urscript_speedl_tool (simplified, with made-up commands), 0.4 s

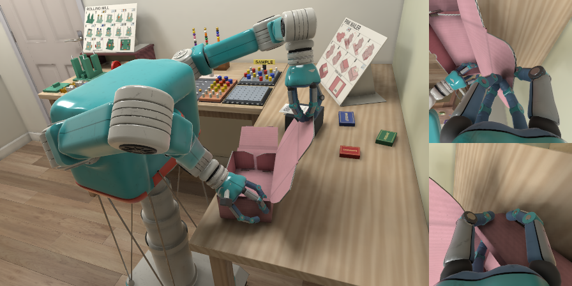R 50 571 580, 69 69 -21, -47 66 59, 32, tips 0 -23 123, 22 0 123, 0 23 124, -22 0 123. L 182 370 685, 4 96 -28, 89 10 45, 21, tips 0 28 122, 5 0 123, 0 -7 124, -5 0 123. Base. Camera 609, -6 52 85, 99 11 0

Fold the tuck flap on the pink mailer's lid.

right: speedl(in_tool([0.009, 0.009, 0.018, 0.14, -0.01, 0.02]), a=5)
right: rq_move(219)
right: set_thumb([0.000, 0.000, 0.000])
right: set_index([0.000, 0.000, 0.000])
right: set_middle([0.000, -0.003, 0.001])
right: set_ring([0.000, 0.000, 0.000])
left: speedl(in_tool([0.013, -0.021, -0.014, 0.03, 0.03, -0.03]), a=5)
left: rq_move(252)
left: set_thumb([0.000, -0.026, -0.014])
left: set_index([-0.027, 0.000, -0.031])
left: set_middle([0.000, 0.030, -0.034])
left: set_ring([0.025, 0.000, -0.030])
set_base([0.000, 0.000, 0.000])
